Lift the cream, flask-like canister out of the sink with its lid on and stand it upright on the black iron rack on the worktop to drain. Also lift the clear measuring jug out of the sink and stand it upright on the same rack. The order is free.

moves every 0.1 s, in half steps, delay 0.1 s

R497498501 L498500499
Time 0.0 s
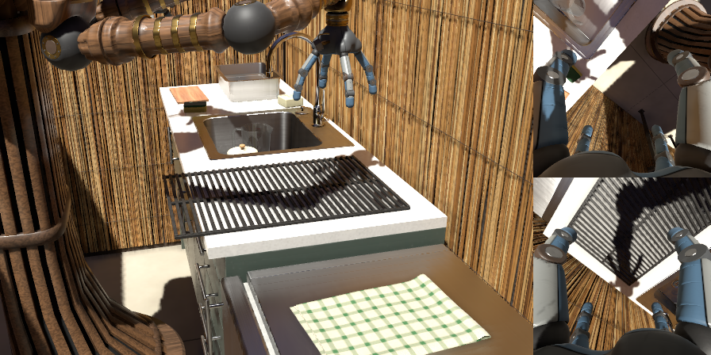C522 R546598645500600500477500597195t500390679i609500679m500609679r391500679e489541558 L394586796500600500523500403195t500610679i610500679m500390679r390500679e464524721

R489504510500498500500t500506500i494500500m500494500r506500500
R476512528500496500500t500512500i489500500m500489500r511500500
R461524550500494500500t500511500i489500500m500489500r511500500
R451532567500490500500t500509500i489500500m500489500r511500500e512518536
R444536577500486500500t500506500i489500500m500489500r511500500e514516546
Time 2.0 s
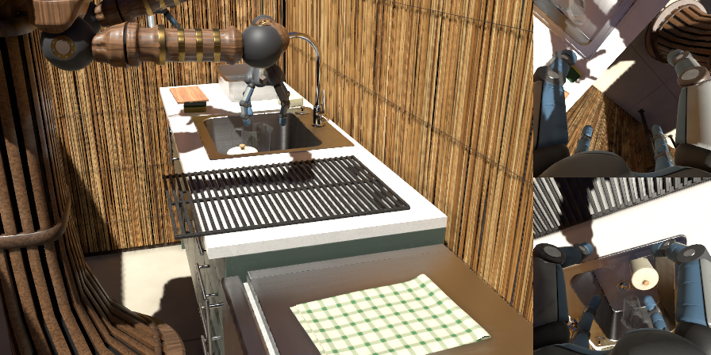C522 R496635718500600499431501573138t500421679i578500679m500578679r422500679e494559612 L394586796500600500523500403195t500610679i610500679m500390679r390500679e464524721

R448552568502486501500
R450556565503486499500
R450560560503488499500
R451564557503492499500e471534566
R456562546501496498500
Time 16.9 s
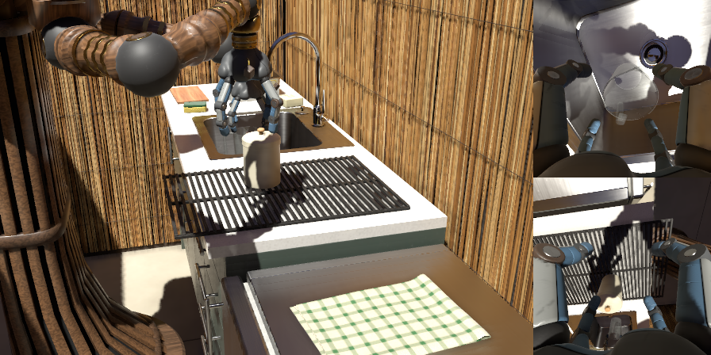C522 R487603597500600500422500562139t500421679i579500679m500579679r421500679e447548501 L480667804501600501571500430144t500582679i582500679m500418679r418500679e465575703

L484508486
hold
hold
hold
L497520496t500496500i495500500m500505500r505500500
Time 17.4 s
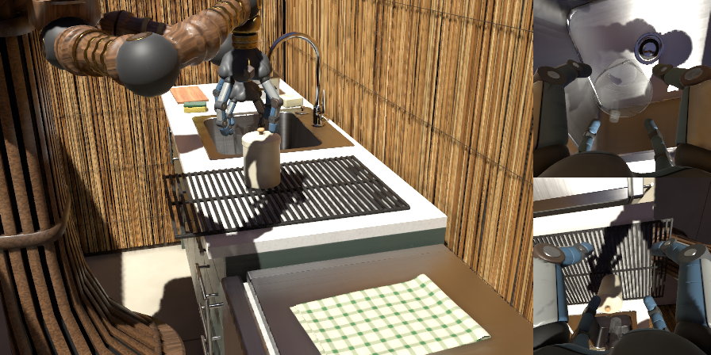C522 R487603597500600500422500562139t500421679i579500679m500579679r421500679e447548502 L477668801500600500571500430144t500582679i582500679m500418679r418500679e465576700

L495542491498500499500
L496552494t500496500e495524506
L498548499i495500500m500505500r505500500e496520509
L497538501t500498500i495500500m500505500r505500500
L496528500500500500500t500498500i495500500m500505500r505500500
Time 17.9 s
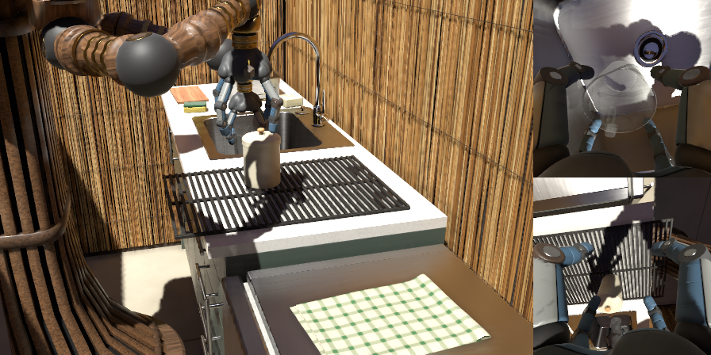C522 R487603597500600500422500562139t500421679i579500679m500579679r421500679e447548502 L477679800500600499571499430134t500578679i576500679m500424679r424500679e464581701

L497512501t500497500i495500500m500505500r505500500
Lt500497500i495500500m500505500r505500500
Lt500495500i495500500m500505500r505500500
Li501500500m500505500r505500500
Lt500496500m500505500r505500500
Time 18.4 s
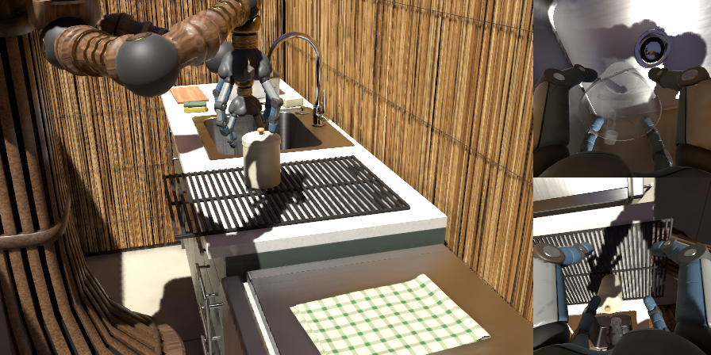C522 R487603597500600500422500562139t500421679i579500679m500579679r421500679e447548501 L477682800500600499571500430122t500573679i570500679m500431679r431500679e463583701

Lt500495500m500505500r505500500
Lt500495500m500505500r505500500
Lt500495500m500501500r505500500
L497500501t500495500r505500500
Lt500500499m500499500r505500500
